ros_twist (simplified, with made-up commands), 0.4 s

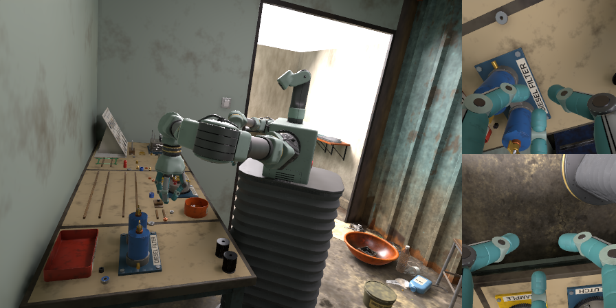R 350 -311 132, 0 0 -100, 5 100 0, 50, tips 0 -33 147, 28 17 146, -28 16 146. L 370 365 161, 0 -1 -100, -71 -70 0, 24, tips 0 20 147, 17 -10 147, -17 -10 147. Base. Camera -29 1157 550, 24 -94 -24, -95 -28 13

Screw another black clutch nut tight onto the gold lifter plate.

right_twist: {linear: {x: 0.000, y: 0.000, z: 0.000}, angular: {x: 0.00, y: 0.00, z: 0.00}}
right_gripper: {position: 0.050}
right_thumb: {thumb_x: 0.000, thumb_y: 0.000, thumb_z: 0.000}
right_index: {index_x: 0.000, index_y: 0.000, index_z: 0.000}
right_middle: {middle_x: 0.000, middle_y: 0.000, middle_z: 0.000}
left_twist: {linear: {x: 0.027, y: 0.082, z: 0.039}, angular: {x: -0.01, y: 0.00, z: 0.69}}
left_gripper: {position: 0.024}
left_thumb: {thumb_x: 0.000, thumb_y: 0.000, thumb_z: 0.000}
left_index: {index_x: 0.000, index_y: 0.000, index_z: 0.000}
left_middle: {middle_x: 0.000, middle_y: 0.000, middle_z: 0.000}
cmd_vel: {linear: {x: 0.000, y: 0.000}, angular: {z: 0.000}}
